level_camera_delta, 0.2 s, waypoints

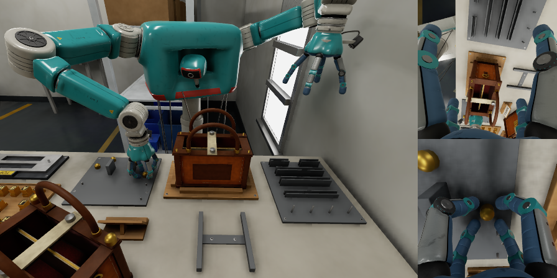R -210 461 511, 0 100 0, 67 0 -74, 32, tips 0 -23 123, 23 0 123, 0 22 123, -22 0 123. L 289 146 532, 0 100 0, 82 0 -57, 126, tips 0 72 124, 73 0 123, 0 -73 124, -73 0 123. Base. Camera 1306, 1 53 85, 100 -3 0

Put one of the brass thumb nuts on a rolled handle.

R501504500500500500491t500506500i495500500m500495500r505500500 L500500500500501500500t500500500i500500501m500500500r501500500 B499500500
